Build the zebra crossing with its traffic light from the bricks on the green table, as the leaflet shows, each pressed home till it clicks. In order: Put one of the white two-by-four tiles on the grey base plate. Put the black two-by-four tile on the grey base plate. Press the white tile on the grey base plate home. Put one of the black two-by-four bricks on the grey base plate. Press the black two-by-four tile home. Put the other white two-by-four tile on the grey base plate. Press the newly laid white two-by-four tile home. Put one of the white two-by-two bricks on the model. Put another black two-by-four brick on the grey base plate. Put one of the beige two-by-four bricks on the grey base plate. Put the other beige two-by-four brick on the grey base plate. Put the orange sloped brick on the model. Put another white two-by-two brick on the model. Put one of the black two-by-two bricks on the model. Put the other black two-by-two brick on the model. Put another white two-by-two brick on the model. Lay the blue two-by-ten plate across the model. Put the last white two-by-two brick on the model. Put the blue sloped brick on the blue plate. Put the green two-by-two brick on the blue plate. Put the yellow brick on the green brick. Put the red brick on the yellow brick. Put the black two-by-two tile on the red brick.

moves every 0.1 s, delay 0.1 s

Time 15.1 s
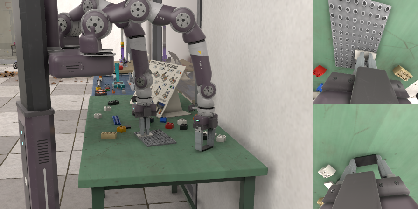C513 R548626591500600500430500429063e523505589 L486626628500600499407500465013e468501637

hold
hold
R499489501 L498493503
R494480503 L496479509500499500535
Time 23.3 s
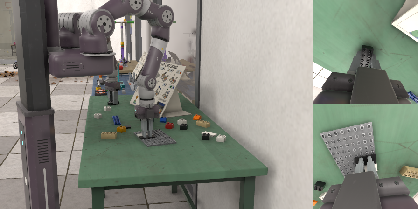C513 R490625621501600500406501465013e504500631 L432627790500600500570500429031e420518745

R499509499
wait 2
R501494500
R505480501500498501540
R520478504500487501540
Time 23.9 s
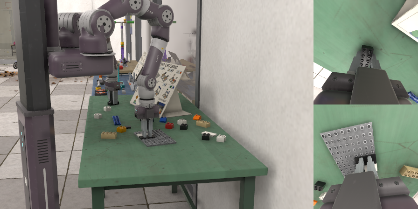C513 R490624622500600500406501465013e504500631 L432627790500600500570500429031e420518745

R535485507500476500540
R541492508500471500529
R539497508500469500500
R536500507501468500500
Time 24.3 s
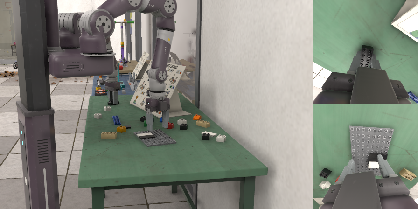C513 R503617625500600500422500438080e507491626 L432627790500600500570500429031e420518745

R534500507501468500500
R532501506500469500500
R532501506500469500500e508505496
R532500506501469500500e507506496
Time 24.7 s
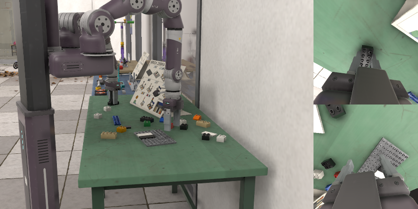C513 R518617628500600500460500408080e512491623 L432627790500600500570500429031e420518745

R532500507501468500500e506508494 Le500502499
R532501506501468500500
R532501506500468500500
R533501507500468500500
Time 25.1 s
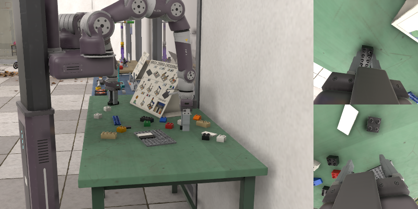C513 R535618632499600500513500401080e515496620 L432627790500600500570500429031e420518744

R534501506501468499500
R537501506501469499500
R538501507500470500500
R532501506500476500500
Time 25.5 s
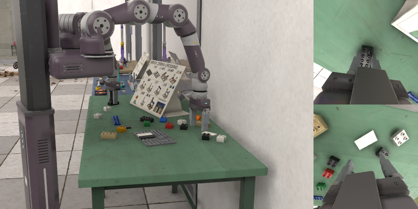C513 R548618635499600500553500415080e518501619 L432627790500600500570500429031e420518744

R523501504501484499500
R512500502501492499500
hold
hold
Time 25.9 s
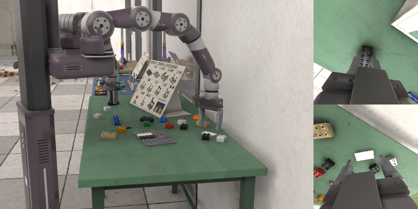C513 R559619638499600500574501433080e519508618 L432627790500600500570500429031e420518744

hold
R499507501
R498515503
R498517502
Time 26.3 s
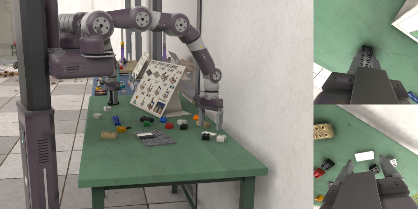C513 R559620638500600500574500433080e519510618 L432627790500600500570500429031e420518744

R499515500500500499500
R499509499
hold
hold
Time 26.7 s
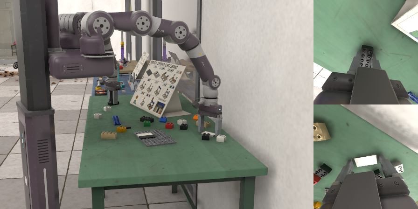C513 R558627639500600500574500433080e518516619 L432627790500600500570500429031e420518744

R499499498500500500460
R499499499500500500460
R500499499500500500460
R500499499500500500490
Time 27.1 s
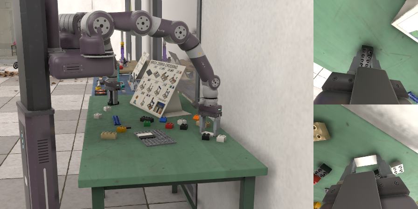C513 R558626639500600500574500433063e518516619 L432627790500600500570500429031e420518744

R500499499500500500490
R499499499500500500490
hold
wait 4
R499488499
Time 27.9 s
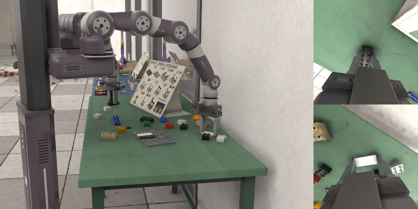C513 R558626639500600499574499433063e518516619 L432627790500600500570500429031e420518744

R495477497501498500500
R478474491501490500500
R459478484500482501500
R447486480500476501500
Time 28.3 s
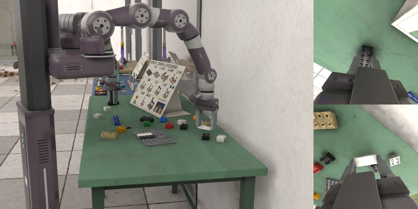C513 R549617635501600500583499444063e517500619 L432627790500600500570500429031e420518744

R442495478500472501500
R440500478500469501500
R440503478500468501500
R440504477500468501500
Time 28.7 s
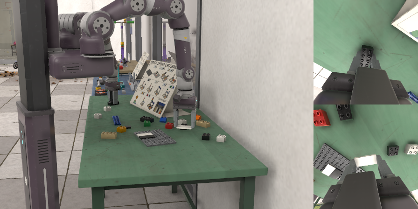C513 R527616627501600500598499481063e514492619 L432627790500600500570500429031e420518744

R441504478500470501500
R442505479500473501500
R448506480500477500500
R462509485500484500500e503518509 Le500501501
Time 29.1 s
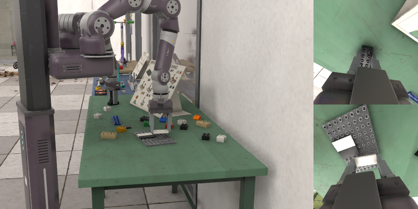C513 R501618617500600500597500524063e510492620 L432627790500600500570500429031e420518744

R478510491500492501500
R491507495
R497502497500499500500
hold
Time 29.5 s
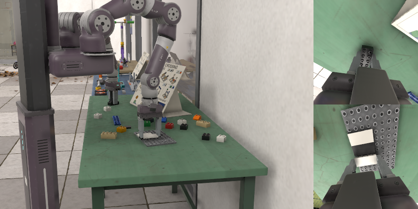C513 R493622614500600500594500535063e511498623 L432627790500600500570500429031e420518745

hold
R500503499
R500506499
R500505499
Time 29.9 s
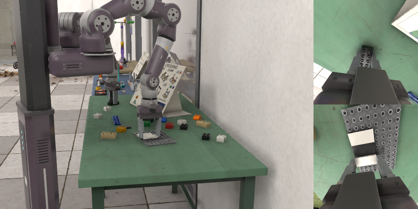C513 R493623614500600500593500536063e511499623 L432627790500600500570500429031e420518745

R500503499
R500502500
R499501500
hold
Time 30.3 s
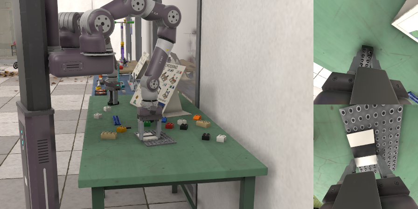C513 R493624614500600500593500535063e511501623 L432627790500600500570500429031e420518745

R500500499
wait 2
R500503499
R500507499
R500509499
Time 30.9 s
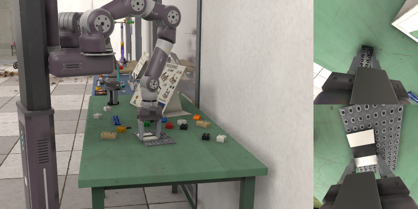C513 R493625614500600500593500536063e511502623 L432627790500600500570500429031e420518745

R500510499
R500510499
hold
R500510499
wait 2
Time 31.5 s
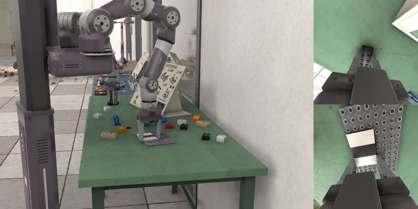C513 R493625614502600501593498536063e511502623 L432627790500600500570500429031e420518745

R500505499
R500500499
R500499499
R499499498500500501510
R498500498500500501509
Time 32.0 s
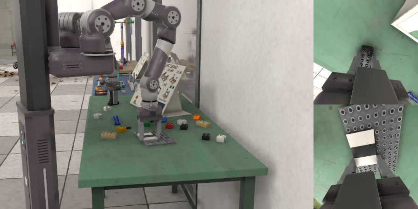C513 R493625614501600500593499536063e511502623 L432627790500600500570500429031e420518745

hold
hold
R500499499
R500495499
R500491499
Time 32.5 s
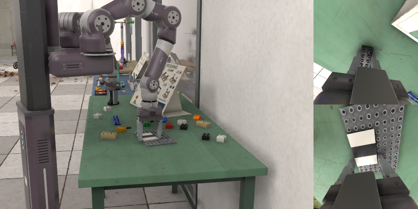C513 R493625614500600500593500536072e511502623 L432627790500600500570500429031e420518745

hold
R499498499
R499499499500500500460
R500499500500500500460
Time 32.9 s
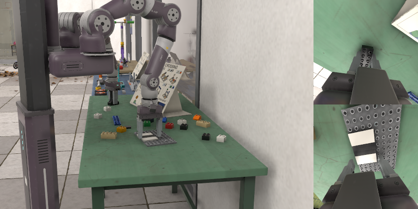C513 R493623614500600500593500536072e511499622 L432627790500600500570500429031e420518745

R500500500500500500460
R500500499500500500480
R499500499
hold
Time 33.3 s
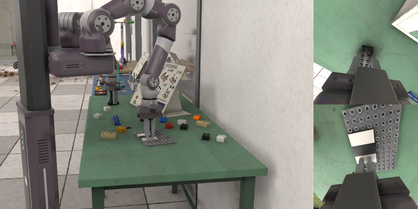C513 R493623614500600500593500536012e510499623 L432627790500600500570500429031e420518745

hold
hold
R500503499
R500507498
R499507498
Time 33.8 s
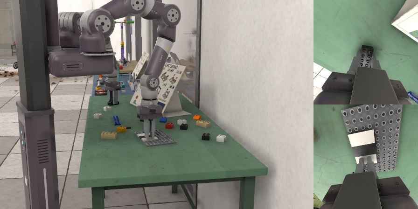C513 R493624614500600500593500536012e511500623 L432627790500600500570500429031e420518745

R499506499
R500507499
R500508499
R500509499
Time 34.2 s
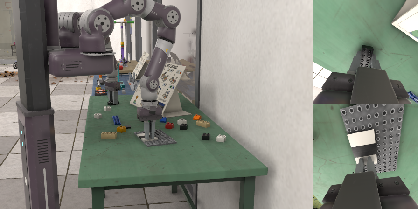C513 R493625614500600500593500536012e511501623 L432627790500600500570500429031e420518745

hold
hold
R500495499 L502489497
R502482497 L504479492
R513476487 L510479474500501500500
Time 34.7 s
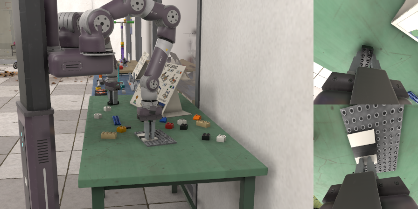C513 R493624614500600500593500536012e511500623 L432626790500600500570500429031e420516745

R524480477 L517485455500503500500
R531487471 L523490445500504500500
R532492471 L525493443499504500500
R525495477 L524496443499504500500
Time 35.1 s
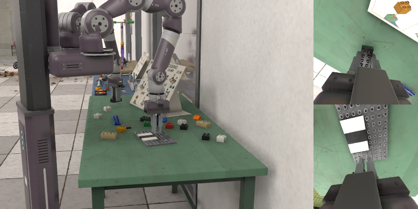C513 R502616606500600500593500535012e516491609 L440619774500600501568501426031e427501741

R516497485500500499500 L524498443499504500500
R508499493 L524498443499504500500
L524498443499505500500
L525498442499505500500
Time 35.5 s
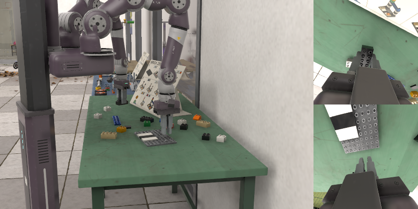C513 R511614599500600500593500536012e518488599 L451618749500600501563501422031e440493731

L525498442499505499500
L525497442499505499500
R499499499e501500500 L524497442499506500500e525497456
L525498442499506500500
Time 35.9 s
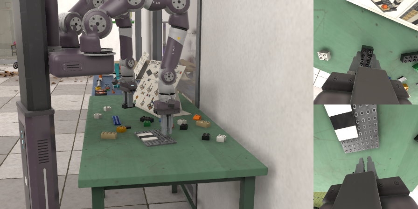C513 R511614599500600500593500535012e518488599 L462616724500600500557500418031e453490717

L525497443500505500500
L526497444500505500500
L527497444500505500500
L527497443499505500500
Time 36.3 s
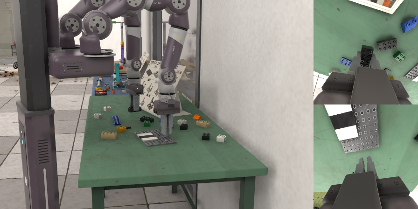C513 R511614599500600500593500535012e518488599 L472616699500600501550500413031e465488696

L528497443499505500500
L528496443499505500500
L528496443499505500500
L529498443500505500500
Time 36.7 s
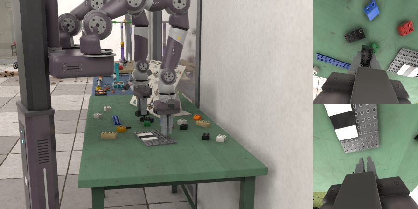C513 R511614598500600500593500535012e518488599 L482615675500600500543500410031e474487674

L528500443500504500500
L524504445499504499500
L520510450499503499500
L514515467499502500500
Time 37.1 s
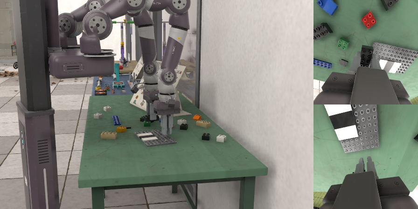C513 R511614598500600500593500535012e518488599 L494615650500600501537501407031e475490654

L507517484
L502512494
hold
hold
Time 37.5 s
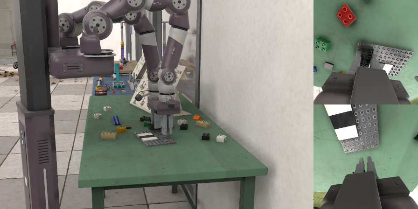C513 R511614599500600500593500535012e518488599 L498622641499600500536500407031e476498648

hold
hold
hold
R499499502 L499500501
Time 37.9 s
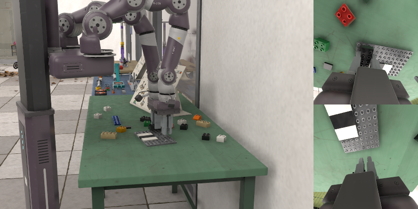C513 R511614598500600500593500535012e518488599 L498622641500600500536500407031e476498648

hold
L499499501
hold
hold
L498503500
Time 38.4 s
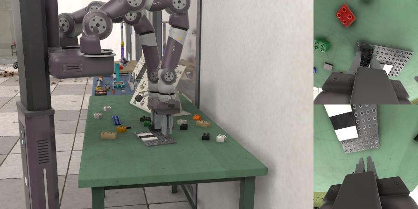C513 R511614599500600500593500535012e518488599 L498622641500600500536500407031e476498648

L498506501
L499505501
L500503501
L500502501
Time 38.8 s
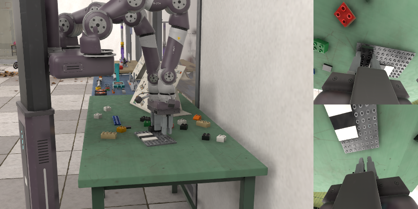C513 R511614599500600500593500535012e518488599 L498624641499600500536500407031e476500648

hold
hold
L499503500
L499506500
L499508500
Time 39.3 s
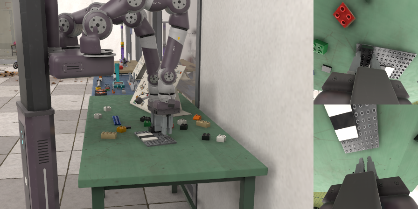C513 R511614599500600500593499535012e518488599 L498625641499600500536500407031e476501648

L499510500
L499510500
hold
L499509500
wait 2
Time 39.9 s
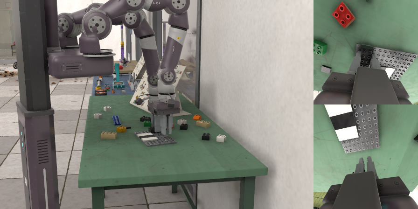C513 R510614599501600500593499535012e518488599 L498625641500600500536500407031e476502648

L499504500
L499500501500500500518
L499499500
hold
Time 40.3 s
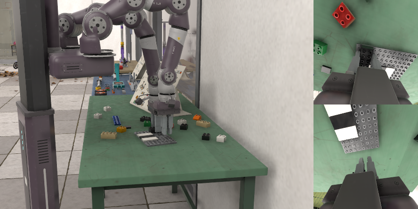C513 R511615599500600500594500535012e518488599 L499625641499600500536500407048e476502648

R498498500500500500500 L498498500
R498499500 L498496501
L498487501
L495477504
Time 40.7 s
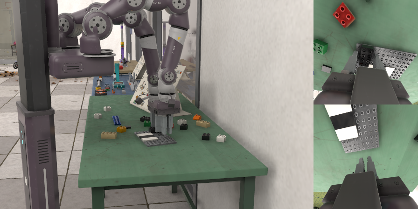C513 R511614599500600500594500535012e518488599 L498623642500600500536500407049e476499648

L481473517500496500500
R498499502500500500536 L466477532500491500500
R496499511500499500500 L456486541500488500500
R494499522500497500500 L452496545500487500500
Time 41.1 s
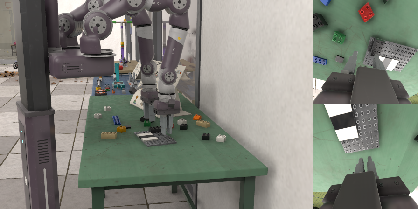C513 R510614600500600500593500536029e518488600 L488614651500600500544500410049e474489652

R491499536500495500500 L451502546500486500500
R489499547500493500500 L451504546500486501500
R488498553500491500500 L451505546501485501500
R487498557500490500500 L450505546501484500500
